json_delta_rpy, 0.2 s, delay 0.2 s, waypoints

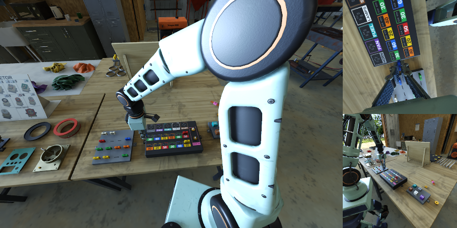R 237 390 116, 0 1 -100, -92 -40 0, 7. Base. Camera -7 159 657, 61 20 -77, 31 -95 0

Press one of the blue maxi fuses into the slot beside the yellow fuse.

{"arm": {"position": {"x": 21.5, "y": -98.2, "z": 0.0}, "rotation": {"roll": -0.3, "pitch": 0.1, "yaw": 0.5}, "grip": 0.00}, "base": {"forward": 0.4, "left": 0.3, "turn_left": 0.0}}
